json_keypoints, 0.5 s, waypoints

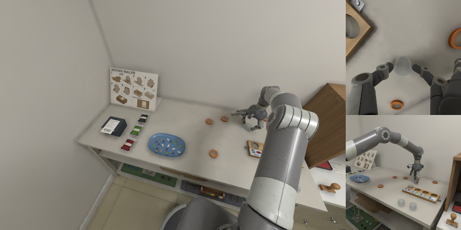R 780 -8 41, 0 0 -100, 51 86 0, 49, tips 0 -38 176, 30 125 157, 0 34 179, -30 124 157. Base. Camera 10 195 763, 60 33 -73, 48 -88 0
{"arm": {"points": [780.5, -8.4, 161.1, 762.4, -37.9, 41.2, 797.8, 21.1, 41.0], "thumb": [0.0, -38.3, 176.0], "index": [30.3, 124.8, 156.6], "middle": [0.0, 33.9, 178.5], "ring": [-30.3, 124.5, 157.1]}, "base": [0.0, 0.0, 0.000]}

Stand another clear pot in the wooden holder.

{"arm": {"points": [780.0, -8.4, 169.4, 767.7, -29.2, 49.4, 792.7, 12.5, 49.5], "thumb": [0.0, -28.4, 174.2], "index": [30.3, 117.8, 162.6], "middle": [0.0, 18.5, 174.7], "ring": [-30.3, 117.4, 163.2]}, "base": [0.0, 0.0, 0.001]}
